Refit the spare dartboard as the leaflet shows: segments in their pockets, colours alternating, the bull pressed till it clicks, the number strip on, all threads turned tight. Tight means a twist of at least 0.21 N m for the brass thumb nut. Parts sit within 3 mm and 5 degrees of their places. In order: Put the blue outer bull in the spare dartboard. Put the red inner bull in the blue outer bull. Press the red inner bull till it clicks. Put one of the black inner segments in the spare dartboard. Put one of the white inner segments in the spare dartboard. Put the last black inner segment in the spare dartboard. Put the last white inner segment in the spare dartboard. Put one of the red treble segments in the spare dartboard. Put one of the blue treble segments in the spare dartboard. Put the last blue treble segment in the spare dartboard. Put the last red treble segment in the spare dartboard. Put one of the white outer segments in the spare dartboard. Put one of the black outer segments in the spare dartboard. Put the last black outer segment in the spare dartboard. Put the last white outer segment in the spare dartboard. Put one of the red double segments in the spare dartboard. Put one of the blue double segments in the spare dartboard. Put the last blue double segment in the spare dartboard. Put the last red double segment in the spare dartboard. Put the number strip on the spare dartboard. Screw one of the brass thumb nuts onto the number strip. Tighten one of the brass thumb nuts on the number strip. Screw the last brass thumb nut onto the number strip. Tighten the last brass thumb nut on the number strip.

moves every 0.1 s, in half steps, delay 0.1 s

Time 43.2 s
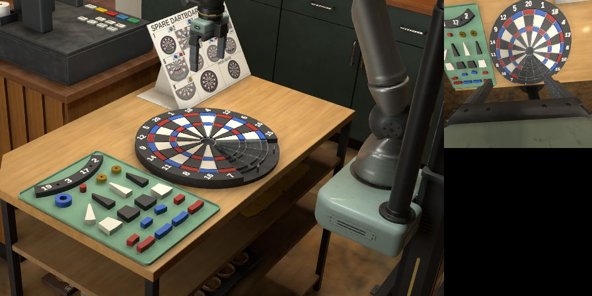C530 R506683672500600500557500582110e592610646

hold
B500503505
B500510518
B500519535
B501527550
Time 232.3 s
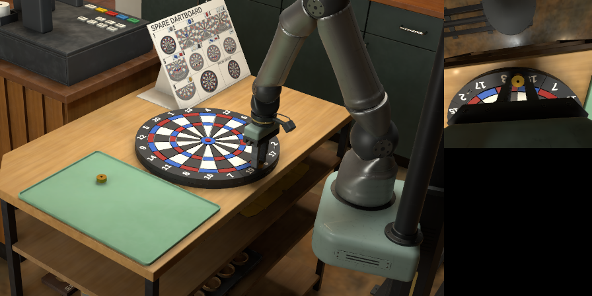C530 R546748655500600500440500420025e568613612

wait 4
R500496500500500500510
hold
hold
hold
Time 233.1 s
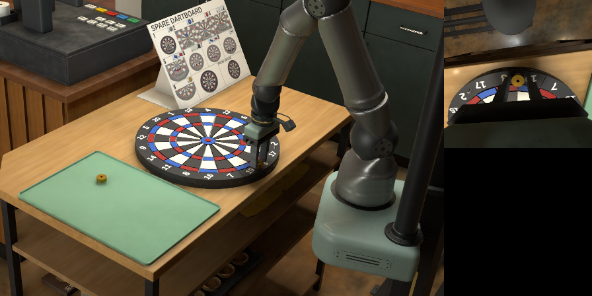C530 R546748655500600500440500420035e568613612

R500502500500474500500
R501502498500426500500
R502500501500392500500
R502498501500384500500
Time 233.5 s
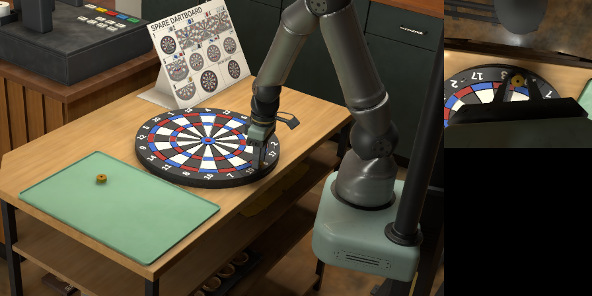C530 R546748655500600500462500407035e569612614

R500500500500382500500
R500500500500382500500
R500500500500384500500
R500500500500384500500
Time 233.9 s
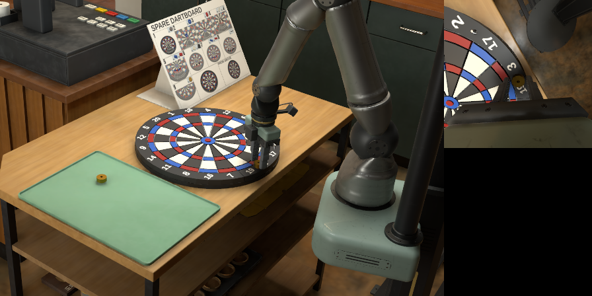C530 R546748655500600500558500419035e574611620

R500500500500382500500
R500500500500382500500
R500500500500382500500
R500500500498384499500
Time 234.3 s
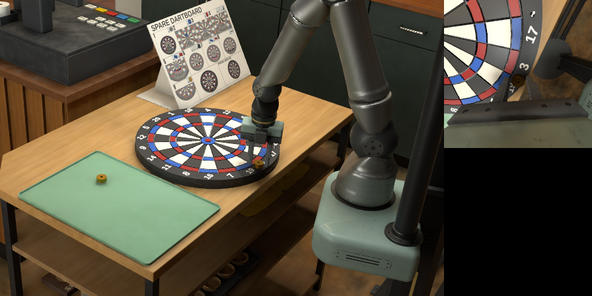C530 R546748655500600500600500495035e577610624

R500500500498384499500
R500500500500382500500
R500500500500382500500
R500500500500382500500
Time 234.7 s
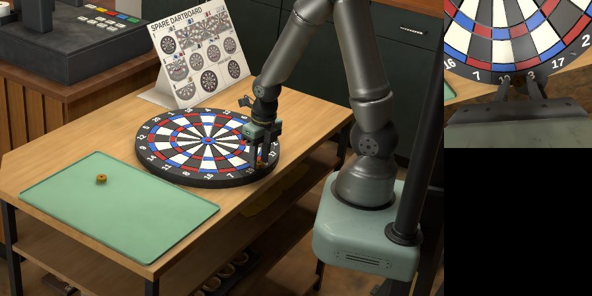C530 R546748655500600500566500575035e580610629

R500500500500382500500
R500500500500384500500
R500500500500384500500
R500500500500382500500
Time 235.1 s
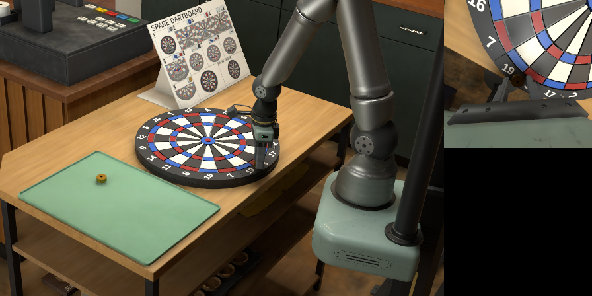C530 R546748655500600500483500599035e583610633

R500500500500382500500
R500500500500384500500
R500500500500382500500
R500500500500382500500
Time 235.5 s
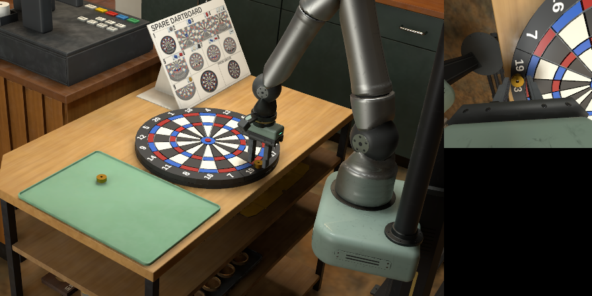C530 R546748655500600500412500548035e585610637

R500500500500382500500
R500500500500382500500
R500500500500384500500
R500500500500384500500
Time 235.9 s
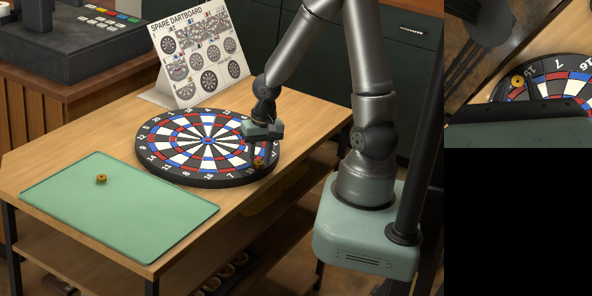C530 R546748655500600500408500461035e588611641

R500500500500410500500
R500500500500456500500
R500500500500490500481
hold
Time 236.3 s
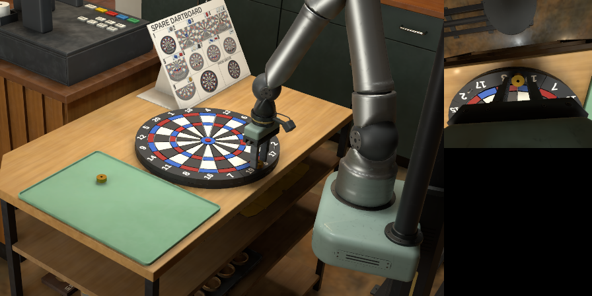C530 R546748655500600500440500420035e591611645

hold
hold
R500500500500526500500
R500500500500572500500
R500500500500602500500
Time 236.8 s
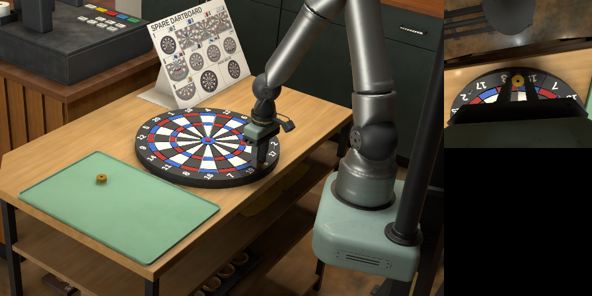C530 R546748655500600500434500425025e590611645

R500500500500612500500
R501500498500614500500
R500500500500614500500
R498500499500614500500
